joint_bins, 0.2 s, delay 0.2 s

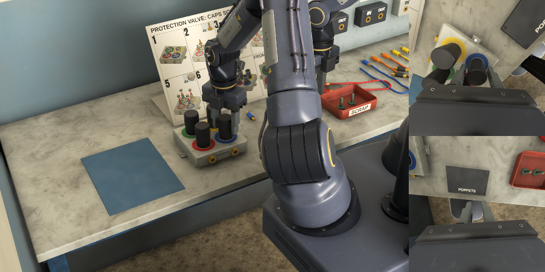R joints -29 30 -15 114 -17 44 21, 398 -116 154, 0 0 -100, 15 -99 0, 24. L joints -41 57 -42 96 23 42 110, 487 107 78, 0 0 -100, -90 -43 0, 50. Torso joints 527. Base. Camera -525 679 860, 73 -37 -57, -48 -88 -5

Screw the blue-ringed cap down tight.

128 128 128 128 128 128 128 55 122 134 117 128 142 133 171 24 128 128 128 128
